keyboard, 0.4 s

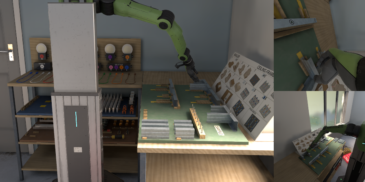R 400 484 1944, 60 78 -16, -1 21 98, 33, tips 15 23 124, 24 71 125, 6 71 125, -10 40 66. Base. Camera 579, 0 28 96, 100 0 0

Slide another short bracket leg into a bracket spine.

> a8 r4 s13 k5 q14 j5
